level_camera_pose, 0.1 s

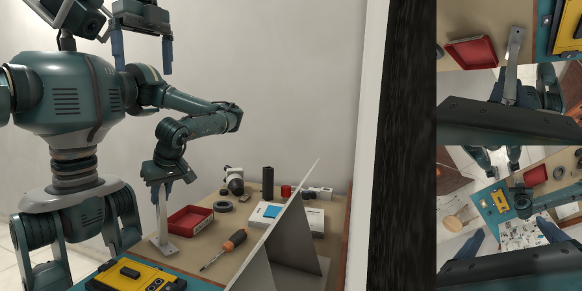R -153 -65 579, 0 100 0, 62 0 79, 110. L -166 269 682, -27 90 34, -78 0 -62, 22. Base. Camera 418, 0 18 98, 100 2 0
R462484395500600500562500579110 L458567421473590534422500438022 B500500500

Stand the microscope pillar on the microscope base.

L459563422473590533422500438000
